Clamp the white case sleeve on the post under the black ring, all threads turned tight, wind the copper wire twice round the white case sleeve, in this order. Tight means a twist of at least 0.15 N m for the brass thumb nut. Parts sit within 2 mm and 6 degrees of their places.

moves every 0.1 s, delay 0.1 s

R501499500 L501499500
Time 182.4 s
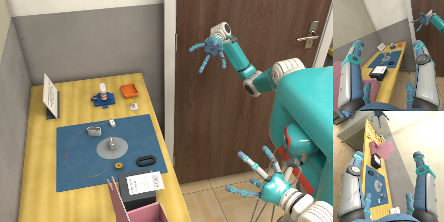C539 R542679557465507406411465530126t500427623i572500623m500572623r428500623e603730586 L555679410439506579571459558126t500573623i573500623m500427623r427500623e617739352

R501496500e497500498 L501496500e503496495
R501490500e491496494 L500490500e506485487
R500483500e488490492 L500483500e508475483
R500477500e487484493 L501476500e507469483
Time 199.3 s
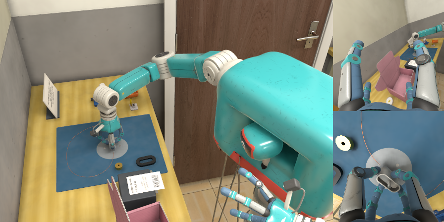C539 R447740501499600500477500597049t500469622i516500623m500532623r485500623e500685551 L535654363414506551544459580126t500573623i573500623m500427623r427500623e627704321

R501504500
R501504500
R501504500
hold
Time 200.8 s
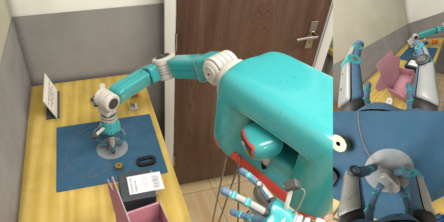C539 R447742500499600500477500597077t500454623i535500624m500545623r465500624e500686551 L535654363414506551544459580126t500573623i573500623m500427623r427500623e627704321

Rt500497500m500504500r488500499
hold
hold
Rt500501500
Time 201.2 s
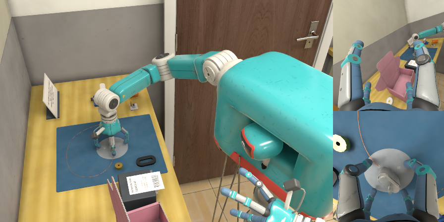C539 R447742501499600500477500597091t500448623i551500623m500552623r449500623e500686551 L535654363414506551544459580126t500573623i573500623m500427623r427500623e627704321

hold
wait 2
R500494500
R501488500
R502478499
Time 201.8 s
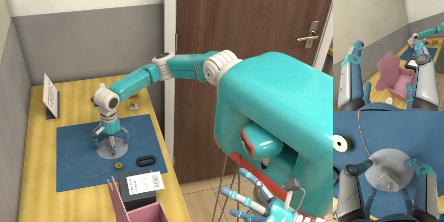C539 R447740500499600500477500597090t500448623i551500623m500552623r449500623e500685551 L535654363414506551544459580126t500573623i573500623m500427623r427500623e627704321

R504468499
R513469494500499500500
R527478485499498500500e504497505
R538487480e506503503
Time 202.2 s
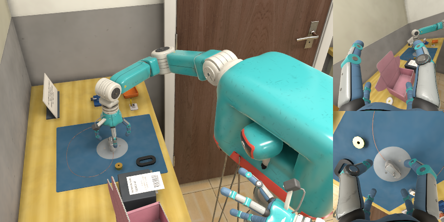C539 R451729498498600500476500597090t500448623i551500623m500552623r449500623e499680553 L535654363414506551544459580126t500573623i573500623m500427623r427500623e627704321

R542494477500498500500e505506501
R542500477500498500500e504509498
R541504477500498499500e502509498
R535508480500498499500e497500499
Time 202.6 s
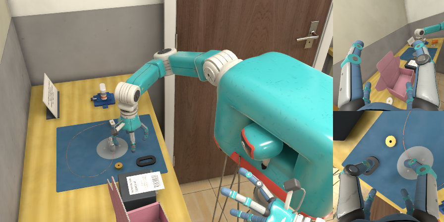C539 R472729487499600500473500596090t500448623i551500623m500552623r449500623e502683553 L535654363414506551544459580126t500573623i573500623m500427623r427500623e627704321

R528512485e497501498
R520513490499499500500
R512511493499499500500
R506507497
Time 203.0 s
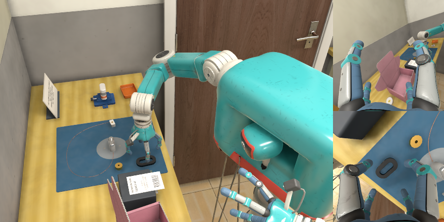C539 R481734482499600499471500596090t500448623i551500623m500552623r449500623e501685552 L535654363414506551544459580126t500573623i573500623m500427623r427500623e627704321

R503504499
R502502499
R501500500
hold
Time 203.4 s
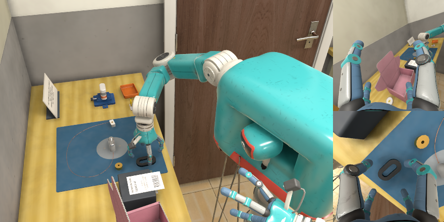C539 R482736482499600499471500596090t500448623i551500623m500552623r449500623e502686552 L535654363414506551544459580126t500573623i573500623m500427623r427500623e627704321

hold
R500500500t500501500i499500500r501500500
R500505501t500503500i495500500m500496500r504500500
R500510501t500507500i490500500m500490500r510500500
R500515501t500502500i497500500m500498500r503500500
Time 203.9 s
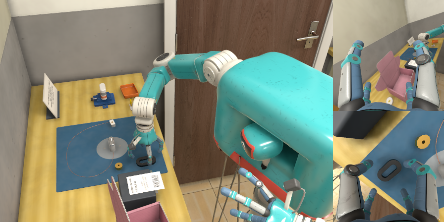C539 R482738482499600499471500596084t500451623i547500623m500548623r452500623e502687552 L535654363414506551544459580126t500573623i573500623m500427623r427500623e627704321

R500518501501499500500t500499500i503500500r498500500
R500515501
R500510500m500502500
R500505500
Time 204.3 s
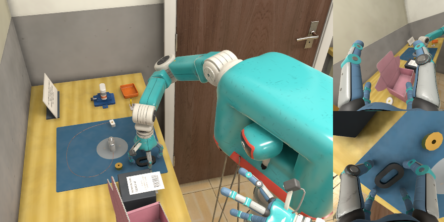C539 R481744482499600500470500595084t500451623i549500623m500549623r452500623e503689551 L535654363414506551544459580126t500573623i573500623m500427623r427500623e627704321

R501503501
hold
hold
R501499501t500505500i495500500m500495500r505500500
R501498501
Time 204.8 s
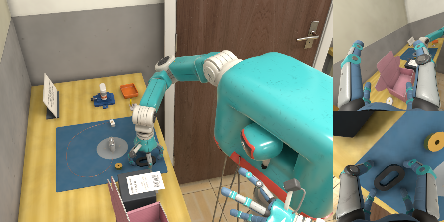C539 R481746482499600500470499595085t500451623i550500623m500549623r451500623e504690551 L535654363414506551544459580126t500573623i573500623m500427623r427500623e627704321

R500498500t500505500i495500500r505500500
R500498500t500504500i495500500m500495500r505500500
Rt500505500i495500500m500495500r505500500
Rt500505500i495500500m500495500r505500500
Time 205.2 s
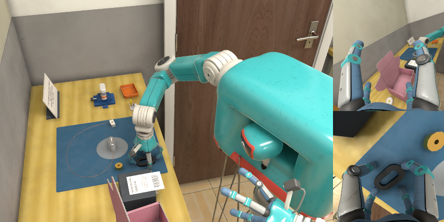C539 R481745482499600500470500595073t500457623i544500623m500543623r456500623e504690551 L535654363414506551544459580126t500573623i573500623m500427623r427500623e627704321

Rt500505500i501500500m500495500r500500501
Rt500505500i501500500m500495500r499500500
Rt500505500m500495500
Rt500505500m500495500
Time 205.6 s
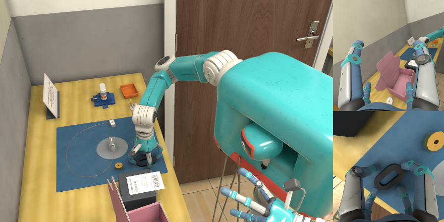C539 R481745482499600500470500595060t500464623i545500623m500537623r456500623e504690551 L535654363414506551544459580126t500573623i573500623m500427623r427500623e627704321

Rt500506500m500495500
Rt500506500m500495500
Rt500506500m500494500
Rt500506500m500494500
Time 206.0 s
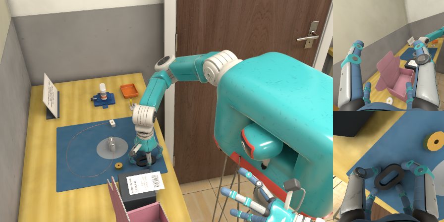C539 R481745482499600500470500595047t500471623i545500623m500531623r456500623e504690551 L535654363414506551544459580126t500573623i573500623m500427623r427500623e627704321

Rt500506500m500494500
Rt500506500m500494500
Rt500503499i496500500m500496499r504500500
Rt500505497i492500499m500492496r508500499
Rm500491496
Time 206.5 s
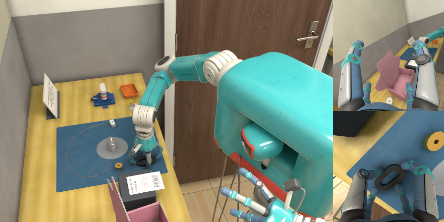C539 R481745482499600500470500595041t500474624i544500623m500529624r457500623e504690551 L535654363414506551544459580126t500573623i573500623m500427623r427500623e627704321

Rt500505498m500492497
Rm500493498
hold
R500498500
R498493501
R496488503500501500500
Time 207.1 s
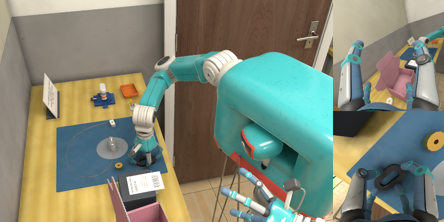C539 R481744482499600500470500595040t500475623i543500623m500528623r458500623e503689551 L535654363414506551544459580126t500573623i573500623m500427623r427500623e627704321

R495486503500505500500
R495486503500510500500
R494486503500514500500
R494485504500517500500e501501499
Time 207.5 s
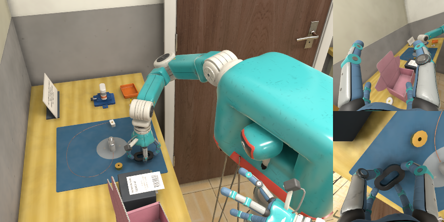C539 R479739483499600500480500598040t500475623i543500623m500528623r458500623e503687552 L535654363414506551544459580126t500573623i573500623m500427623r427500623e627704321

R493485504500518500500
R493486505500517500500
R491487505500517500500e496492502
R490487506500518500500e494485504
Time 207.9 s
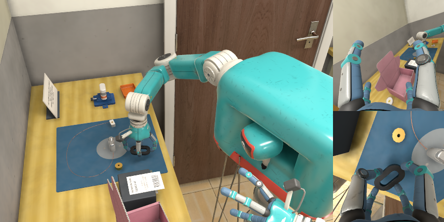C539 R475733485499600500510500600040t500475623i543500623m500528623r458500623e502686552 L535654363414506551544459580126t500573623i573500623m500427623r427500623e627704321

R488489506500518500500e495488503
R487491507500518500500
R487492508500517500500
R487494508500517500500
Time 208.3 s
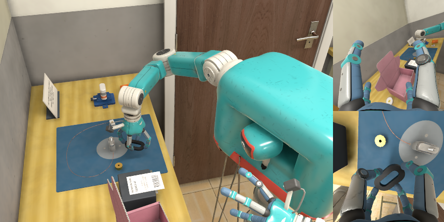C539 R469729488499600500536500593040t500475623i543500623m500528623r458500623e501683553 L535654363414506551544459580126t500573623i573500623m500427623r427500623e627704321

R487496508500517500500
R486497508500518500500
R486498508500518500500e498496500
R486498508500517500500e497490502
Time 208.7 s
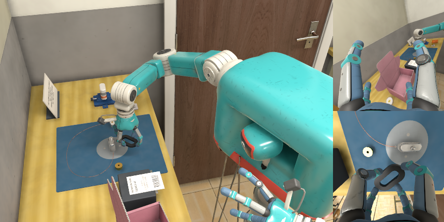C539 R463728492500600500560500580040t500475623i543500623m500528623r458500623e501682553 L535654363414506551544459580126t500573623i573500623m500427623r427500623e627704321

R486499508500517501500e497492501
R486499508500517501500
R486498508500518500500
R486498508500518500500
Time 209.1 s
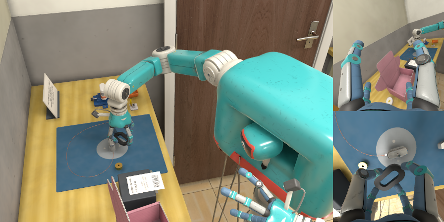C539 R457728495499600500579500562040t500475623i543500623m500528623r458500623e500680553 L535654363414506551544459580126t500573623i573500623m500427623r427500623e627704321

R486499508500517500500
R486500508500517500500
R487500507500516501500
R489500507501514501500
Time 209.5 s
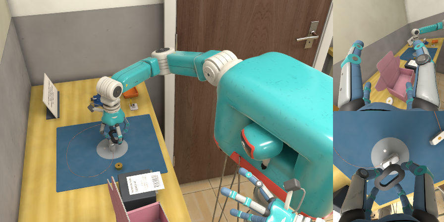C539 R451728498500600500591501542040t500475623i543500623m500528623r458500623e499681552 L535654363414506551544459580126t500573623i573500623m500427623r427500623e627704321

R491501506500512500500
R493501504500510500500
R495500503500507500500
R497501502500504500500
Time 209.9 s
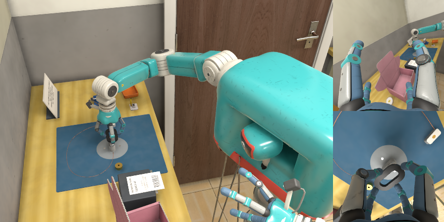C539 R447729500499600500597501526040t500475623i543500623m500528623r458500623e499682552 L535654363414506551544459580126t500573623i573500623m500427623r427500623e627704321

R499502501
R500503501
hold
R500500500
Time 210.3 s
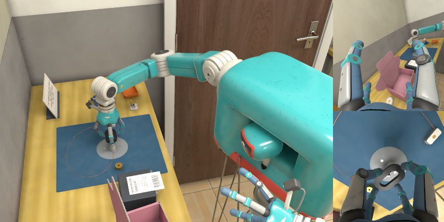C539 R447730501499600500597501524040t500475623i543500623m500528623r458500623e499683551 L535654363414506551544459580126t500573623i573500623m500427623r427500623e627704321

hold
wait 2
R501500501
R501503501
R500504500
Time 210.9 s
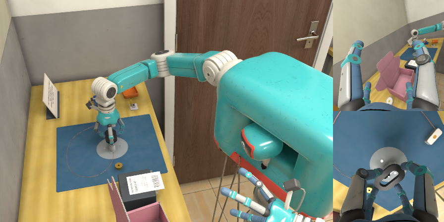C539 R447731501499600500597501524040t500475623i543500623m500528623r458500623e499683551 L535654363414506551544459580126t500573623i573500623m500427623r427500623e627704321

R500504500
R500504500
R501505500
R501505500
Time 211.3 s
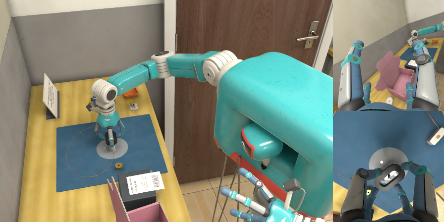C539 R447733500499600500597501524040t500475623i543500623m500528623r458500623e499684551 L535654363414506551544459580126t500573623i573500623m500427623r427500623e627704321

R500504500
R500504500
R501504500
R501505501
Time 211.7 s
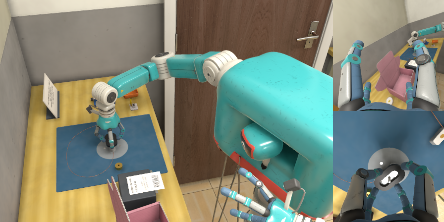C539 R447736500499600500597501524040t500475623i543500623m500528623r458500623e499685550 L535654363414506551544459580126t500573623i573500623m500427623r427500623e627704321

R501505501
R500504500
R500502500
R501499501
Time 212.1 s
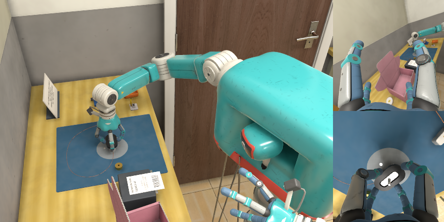C539 R447737500499600500597501524040t500475623i543500623m500528623r458500623e499686550 L535654363414506551544459580126t500573623i573500623m500427623r427500623e627704321

hold
R500499500
R500499500
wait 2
Rt500503499i495500500m500495499r504500500
Rt500501500i499500500m500498500r501500500
Rt500499500i501500500m500501500r499500500
Rt500498500i502500500m500502500r498500500
Rt500496500i503500500m500503500r497500500
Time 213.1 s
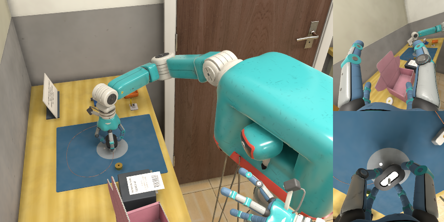C539 R447737500499600500597501524043t500473623i545500623m500530623r456500623e499685550 L535654363414506551544459580126t500573623i573500623m500427623r427500623e627704321

Rt500495500i505500500m500505500r496500500
Rt500482500i512500500m500516500r488500500
Rt500482500i511500500m500517500
Ri506500500r493500500
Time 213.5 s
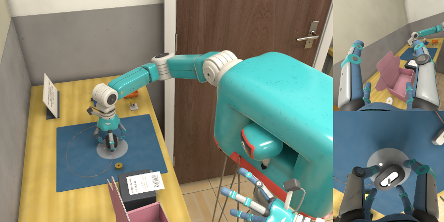C539 R447737500499600500597501524063t500462624i552500623m500539624r449500623e500686550 L535654363414506551544459580126t500573623i573500623m500427623r427500623e627704321

Ri499500500r501500500
Ri496500500r504500500
Rt500499500i494500500r506500500
Ri494500500r505500500
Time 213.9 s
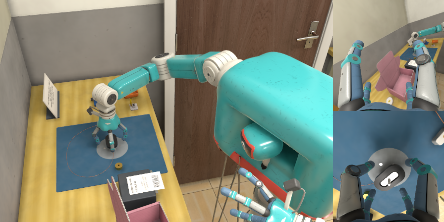C539 R447737500499600500597501524082t500453623i553500623m500548623r448500623e500686550 L535654363414506551544459580126t500573623i573500623m500427623r427500623e627704321

hold
R501497500
R501491500
R500486501
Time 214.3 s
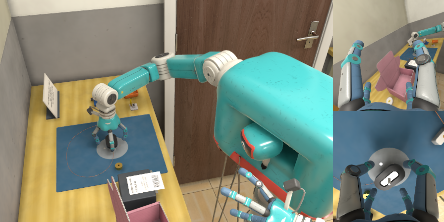C539 R447737500499600500597501524083t500452623i549500623m500548623r451500623e500685550 L535654363414506551544459580126t500573623i573500623m500427623r427500623e627704321

R500490501
R500496500
hold
hold
R501490497500497500500t500503500i495500500m500495500r505500500
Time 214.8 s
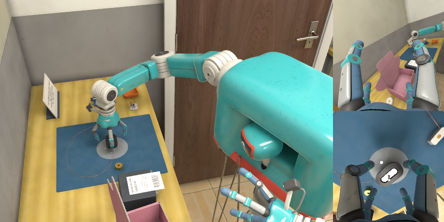C539 R447734500499600500597501524083t500452623i548500623m500548623r451500623e499684551 L535654363414506551544459580126t500573623i573500623m500427623r427500623e627704321

R503482492500493500500t500510500i488500500m500488500r512500500
R507483482500488500500i488500500r512500500
R511490473500484500500t500511500i488500500m500488500r512500500
R512495467500483500500t500509500i492500500m500492500r508500500
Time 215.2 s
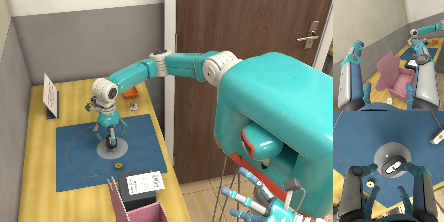C539 R449728493499600500592501540061t500462623i537500623m500537623r463500623e495682549 L535654363414506551544459580126t500573623i573500623m500427623r427500623e627704321

R513499465500483500500t500505499i494500499m500493499r506500499
R512503467500484500500t500503500i497500500m500497500r503500500
R511506471500485500500t500502499m500497499r502500499
R509509477500487500500t500505499i494500499m500493499r506500499
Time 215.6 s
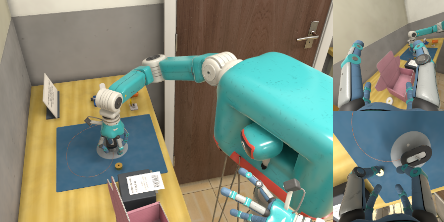C539 R454729479499600501579500561049t500468623i531500623m500531623r468500623e490685541 L535654363414506551544459580126t500573623i573500623m500427623r427500623e627704321

R507511484500489500500t500501500i499500500m500499500r501500500
R505510490500493500500t500504499i494500498m500494498r505500499
R502508495t500501501i500500501m500501501r500500501
R501506498t500502500i497500500m500496500r503500500e502507497
